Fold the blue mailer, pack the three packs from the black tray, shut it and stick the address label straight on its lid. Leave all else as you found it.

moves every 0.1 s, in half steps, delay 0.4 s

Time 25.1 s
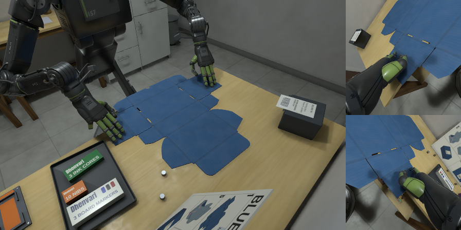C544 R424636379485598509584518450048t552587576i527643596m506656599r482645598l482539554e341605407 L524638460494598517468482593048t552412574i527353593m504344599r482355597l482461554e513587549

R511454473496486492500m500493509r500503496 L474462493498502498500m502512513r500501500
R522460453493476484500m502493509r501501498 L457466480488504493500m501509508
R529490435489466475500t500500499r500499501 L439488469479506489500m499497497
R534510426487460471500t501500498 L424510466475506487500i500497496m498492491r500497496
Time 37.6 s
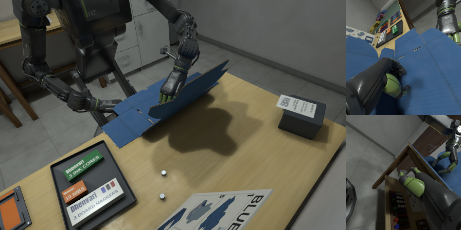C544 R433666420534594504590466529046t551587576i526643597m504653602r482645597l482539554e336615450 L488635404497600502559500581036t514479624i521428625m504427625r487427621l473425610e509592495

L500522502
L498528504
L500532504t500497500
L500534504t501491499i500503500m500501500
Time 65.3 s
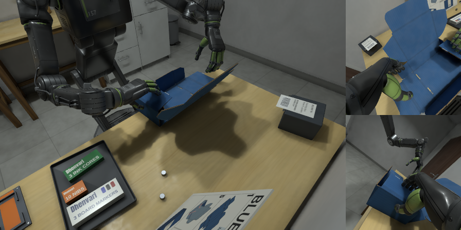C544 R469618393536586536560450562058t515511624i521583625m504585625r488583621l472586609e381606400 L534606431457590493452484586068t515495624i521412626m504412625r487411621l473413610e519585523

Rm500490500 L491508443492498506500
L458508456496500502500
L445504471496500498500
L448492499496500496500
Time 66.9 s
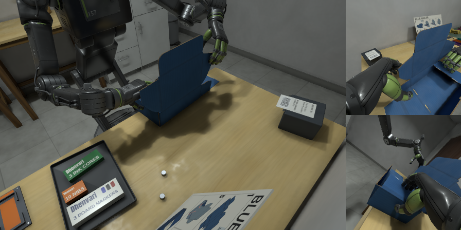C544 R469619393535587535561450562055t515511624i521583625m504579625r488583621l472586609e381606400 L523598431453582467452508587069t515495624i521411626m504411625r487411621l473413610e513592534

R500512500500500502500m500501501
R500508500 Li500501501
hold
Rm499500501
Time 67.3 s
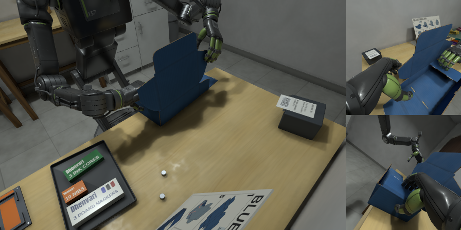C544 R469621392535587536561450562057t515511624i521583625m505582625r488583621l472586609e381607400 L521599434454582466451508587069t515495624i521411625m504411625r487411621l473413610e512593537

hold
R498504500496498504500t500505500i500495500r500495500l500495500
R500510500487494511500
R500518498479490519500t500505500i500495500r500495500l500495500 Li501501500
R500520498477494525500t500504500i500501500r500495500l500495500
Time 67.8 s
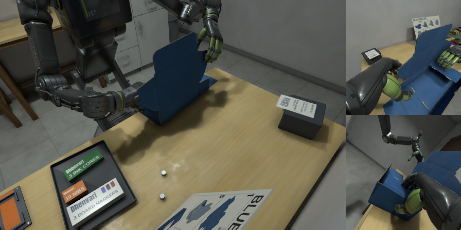C544 R469621392535587536561450562057t515511624i521583625m504583625r488583621l473586609e382607400 L521599434453582466451508587069t515495624i521411625m504411625r487411621l473413610e512593537

R498520500475498525500t500504500r500495500l500495500
R496520500475500521500t500504500m500500499r500495500l500495500
R496520500477500519500t500504500r500501500l500495500
R496520500479500521500t500504500l500495500
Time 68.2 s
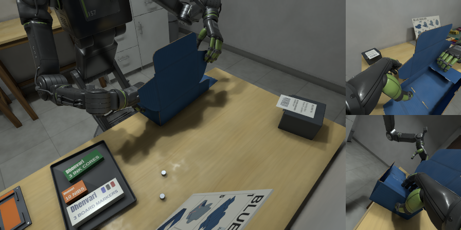C544 R469624392523594527562465570051t515516624i521580625m504583626r488578622l472579609e384604397 L521599434453582466451508587069t515495624i521412625m504411625r487411621l473413610e512593537

R494520498479500519500t500504500l500495500
R494518496483500515500t500504500l500495500 Li499500500
R492516494487502511500t500504500r500500501l500495500
R488514493492502510500i500499500r500500501l501500500
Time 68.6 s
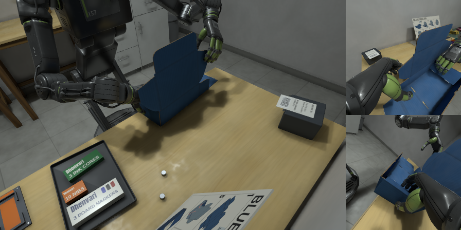C544 R469628391509599510565487575047t515520624i521582625m504583625r488578621l472573609e386602395 L521599434453582466451508587068t515495624i522412625m504411625r487411621l473413610e512593537

R488510493t500499500l500505500
R488508493t500506498i500496500m500498500r500499499l500511500
R488506493i500495500
R488504491t500506499
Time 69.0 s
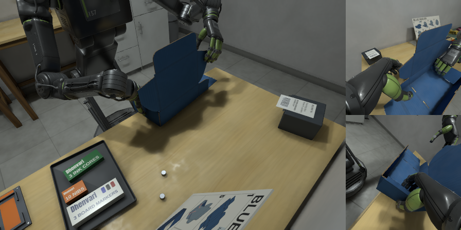C544 R469630391502600501566498575044t515524624i521583625m504583625r488579622l472569609e387601394 L521599434453582466451508587069t515495624i521412625m504411625r487411621l473413610e512593537

R488502493l500501500
R490502494502500500500t500504500
R490502494
hold
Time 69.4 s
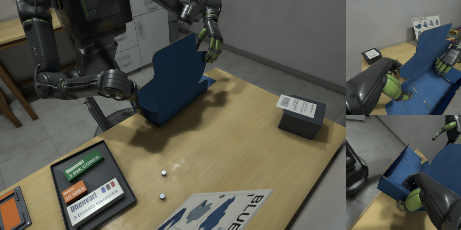C544 R468631390501600500566500575042t515526624i521583625m504583625r488580621l472579609e387600394 L521599434453582466452508587069t515495624i521411625m504411625r487411621l473413610e512593537

R492500496
Rt501505499i500495500m500498500
R494500498502502500500t501507498i500494500m500497500
Rt501508498m500496500
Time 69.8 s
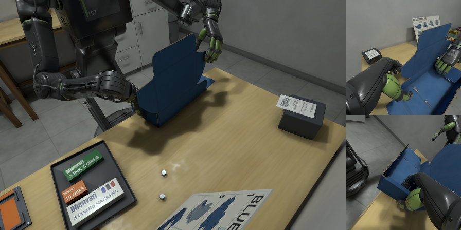C544 R466631389501600501566499575042t515526624i521582625m504583625r487580621l473579609e386600393 L521599434453582466452508587069t515495624i521411625m504411625r487411621l473413610e512593537

R496500498500500500500t501509498i500493500r500498500
Rt501510498
Rt501511497i499492499m500496499
Rt502512497i499491499m500495499r500498500
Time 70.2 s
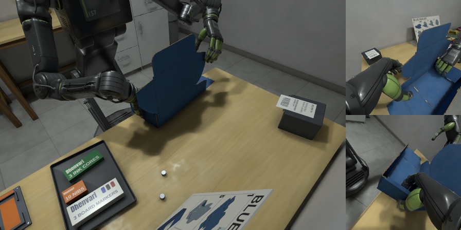C544 R466631389501600502566498575040t515527624i521582625m504582625r488580621l473579609e386600393 L521599434453582466452508587069t515495624i521411625m504411625r487411621l473413610e512593537

R496498500t502513497r500497500
R496496500t502514496i500491499
hold
R498494500t502516495i500489498m500494499r500497500l500499500
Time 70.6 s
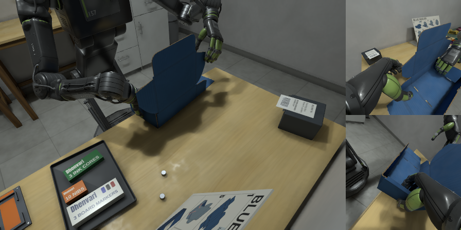C544 R466631388501600502566498575039t515527624i521581625m504581625r488579621l473579609e386600393 L521599434453582466452508587069t515495624i521411625m504411625r487411621l473413610e512593537

Rt502517495
R498494500t502518495i499488499r500496500
R498496500498500502500t502519494m501494499l500499500
Rt502520494i500488499r500496500
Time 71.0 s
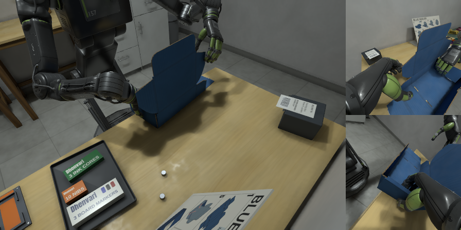C544 R466631388501600502566498575037t515528624i521580625m504580625r487578621l473579609e385600393 L521599434453582466452508587069t515495624i521411625m504411625r487411621l473413610e512593537

Rt502521493i500487498m500493499r500495499l500499500
Rt502523493i500486498l500499500
R498498502502502498500t502524492i499485498m500493499
R498496502504502496500t502525491i499485497m500492498l500499500
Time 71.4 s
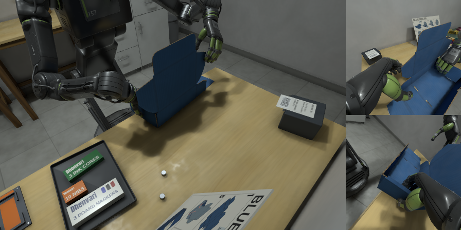C544 R466630388500600501566499575035t516529623i521579625m504579625r487577622l473578609e386600393 L521599434453582466452508587069t515495624i521411625m504411625r487411621l473413610e512593537

R498496500506500494500
R498496500506500492500t503526490i500484497r501495499l500499500
R498494500506500492500t503528489i500483497m501491498l500499500
R496492498506500494500
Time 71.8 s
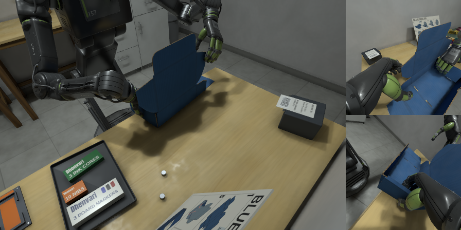C544 R466630388501600502566498575033t516530624i521578625m504578625r487576622l473577609e385600393 L521599434453582466451508587069t515495624i521411625m504411625r487411621l473413610e512593537

R496494498504500496500t503529488i499482496l500498500
hold
R498496500502502498500t503530487i499481496m500490498r500495499
hold
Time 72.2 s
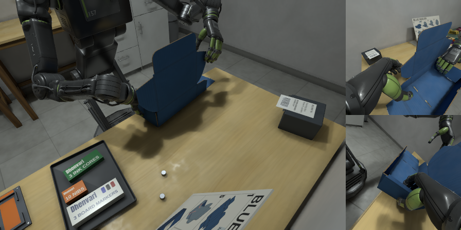C544 R466629388506600508566490575030t516531623i521577625m504577625r488576621l473576609e384601394 L521599434453582466452508587069t515495624i521411625m504411625r487411621l473413610e512593537

Rt503531485i500480495r500494499l500498500
Rt504532485i500480495m500489497
hold
Rt504533484i500478495r500494499l500501500 Li501500500
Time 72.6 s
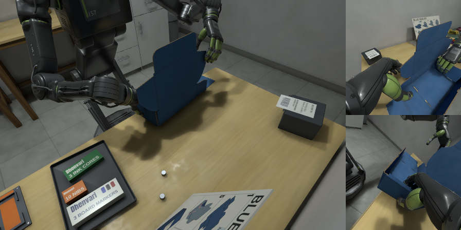C544 R466629388507599509566489574030t516532623i521577625m504577625r488576621l473574609e384601394 L521599434453582466452508587069t515495624i521411625m504411625r487411621l473413610e512593537

R496498502500500500500
Rt504534483m500488496
hold
hold
R500496500496500502500i499478494r500494499l500499500
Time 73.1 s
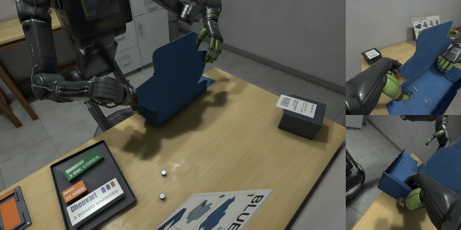C544 R466629388507599509566489575028t516533623i521576625m504577625r488575621l473574609e384601394 L521599434453582466451508587069t515495624i521411625m504411625r487411621l473413610e512593537

R500494500494500504500
R500492502494500506500
R500494502494500508500 Li499500500
R500494502494500508500
R498496502494502506500
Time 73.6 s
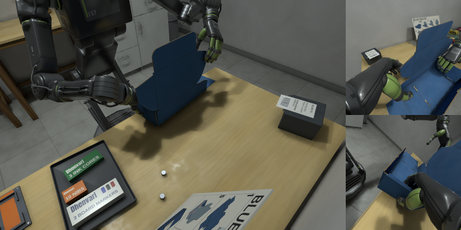C544 R466629388506600507566491575028t516533623i521576625m504576624r487575621l473573609e384601393 L521599434453582466452508587069t515495624i522411625m504411625r487411621l473413610e512593537

R496498502496502504500 Li500501500
R496498500
R498498500498500502500
hold
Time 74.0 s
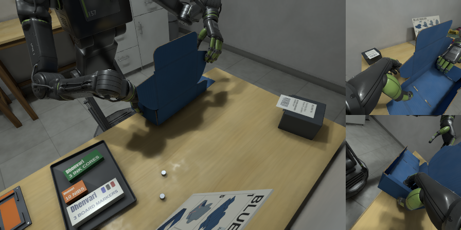C544 R466628388501600502566498575028t516532623i521575625m504575624r487574621l473573609e385600393 L521599434453582466451508587069t515495624i520411625m504411625r487411621l473413610e512593537

hold
R498498500502500498500 Li501501500
R496498500506502494500
R496496500506502494500
R496496498508500492500
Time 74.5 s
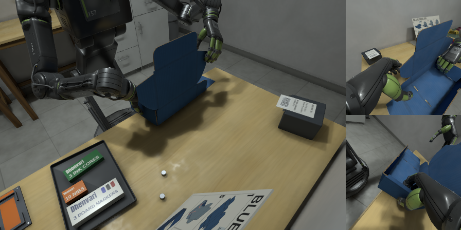C544 R466628388500600502566499575028t516532623i521575625m504575624r487574621l473573609e386599392 L521599434453582466452508587069t515495624i521411625m504411625r487411621l473413610e512593537

R498494498508500490500
R498494498508500490500
R498494500 Li499500500
hold
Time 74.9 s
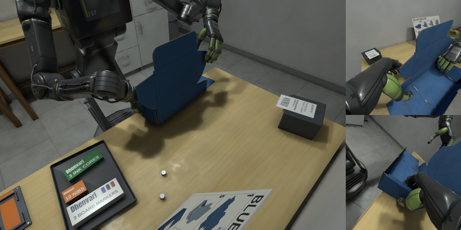C544 R465628388504600506566493575028t516532623i521575625m503575624r487574621l473573609e384600393 L521599434453582466452508587069t515495624i521412625m504411625r487411621l473413610e512593537

R498498502502502498500
hold
hold
R498500500t503533484r501494499l499501500 L496498498498498500500
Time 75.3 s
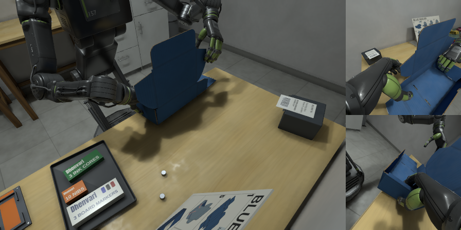C544 R465627388509599511565486575027t516533623i521575625m503575624r487574621l473573609e383601393 L521599433453582466452508587069t515495624i521411625m504411625r487411621l473413610e512593537

R498502500502500498500 L496496494i501500500
R498504502 L494496494500496500500
R498506502 L494498494
R498506500500500500500 L494498494500496500500
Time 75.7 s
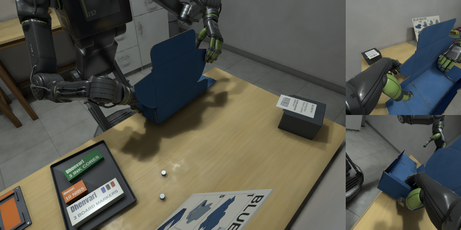C544 R465627388510599511566485574027t516533623i521575625m503575624r487574621l473573609e383601394 L521599433454582465451509587069t515495624i521411625m504411625r487411621l473413610e512593537

R498506500 L494496494500494500500
L496496496
hold
hold
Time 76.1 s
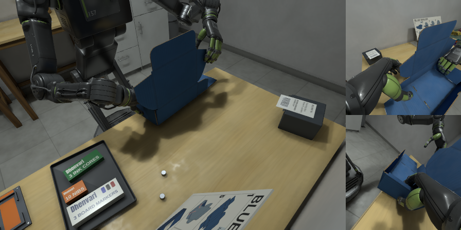C544 R465629388510599512565485574027t516533623i521575625m503575624r488574621l472574609e383602394 L520599432454581464449509585069t515495624i521411625m504411625r487411621l473413610e512594536

hold
hold
hold
L496496500
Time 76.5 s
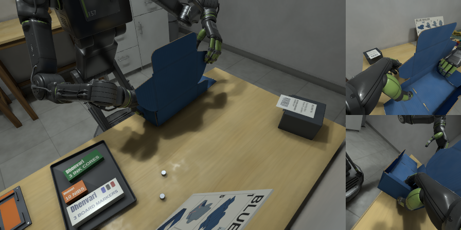C544 R465630388510599512565485574027t516533623i521575625m503575624r488574621l472574609e383602394 L520598431455582464447509584069t515495624i522411625m504411625r487411621l473413610e512594536

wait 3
L500500498
Rt502533484 L504500496502500500500
L506498494
L506498494
L502498496i499500500
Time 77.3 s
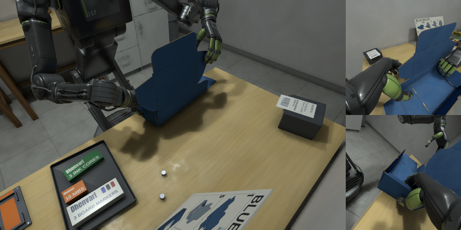C544 R465630388510599512565485574027t516533623i521575625m503575624r488574621l472574609e383602394 L520598431455582464447509584069t515495624i522411625m504411625r487411621l473413610e512594535

hold
hold
L504498496
L512496495
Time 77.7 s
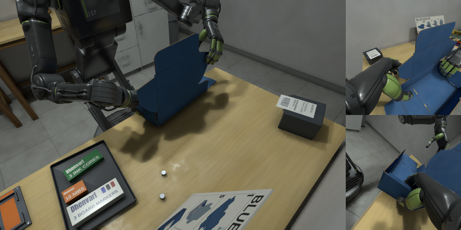C544 R465630388510599512565485574027t516533623i521575625m503575624r488574621l472574609e383602394 L522599429455582464447508585069t515495624i521411625m504411625r487411621l473413610e513593534

L522496503498500500500
L529498517
L534502534500502498500
L536504546500508492500
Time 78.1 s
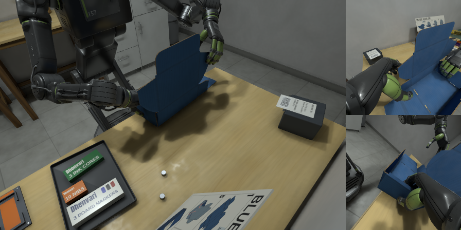C544 R465630388510599512565485574027t516533623i521575625m503575624r488574621l472574609e383602394 L523598429455582464447508585069t515495624i521411625m504411625r487411621l473413610e513593533

R498498502 L525512553497522478500
L511522557496536466500
L499526554496544460500
R498498500498500500500 L493526550496546460500
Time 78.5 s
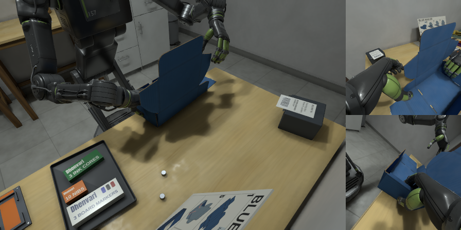C544 R465630388510599512565485574027t516533623i521575625m503575624r488574621l472574609e383602394 L530599433455582465449509585069t515495624i521411625m504411625r487411621l473413610e514591537

L484524547496548458500
L472522543496548458500
L444518535496546458500
L416514528498544460500
